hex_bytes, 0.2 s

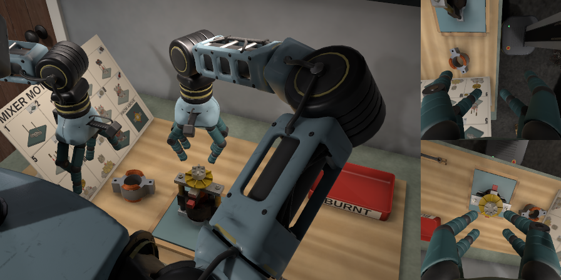R -31 550 634, 0 100 0, -99 0 14, 42, tips 19 -29 131, 19 29 131, -19 29 131, -19 -29 131. L -250 554 599, 0 100 0, -39 0 -92, 112, tips 19 64 132, 19 -71 129, -19 -24 132, -19 24 132. Base. Camera 780, -1 64 77, 100 1 0

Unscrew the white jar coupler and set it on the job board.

8057EC8028008008009ED8008008008008008008008008008008008008147FE7FE8008008000008008008008008008008008008008008008007FB7F47FD
